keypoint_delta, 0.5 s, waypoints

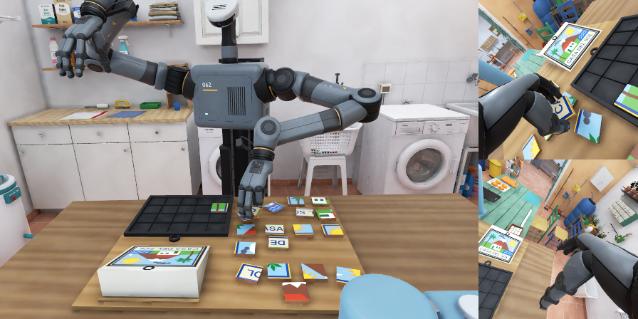R -379 44 838, 0 100 0, -30 0 -96, 96, tips 17 -13 122, 29 106 123, 6 107 125, -18 107 121. L 22 425 783, 2 100 3, 39 -3 92, 46, tips 16 -15 123, 26 -78 125, 6 -78 124, -14 -42 57. Base. Camera 497, -1 34 94, 100 3 0

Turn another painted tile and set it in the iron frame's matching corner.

R499500500i500500500m500500500r500500500 L424504599530500451483501543t501493500i500503499m500504499r500501500 B500500500
